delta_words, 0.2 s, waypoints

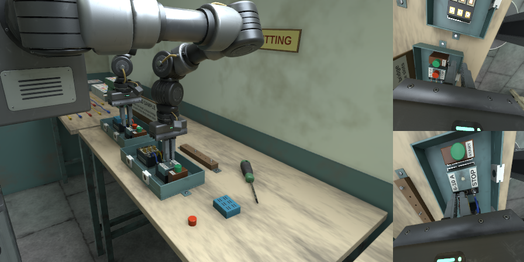R -81 388 761, 0 100 0, -81 0 -59, 8. L -256 335 935, 0 100 0, -81 1 -59, 13. Camera 1272, 1 36 93, 100 -2 0

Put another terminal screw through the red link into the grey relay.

R right 0 open 15 L right 0
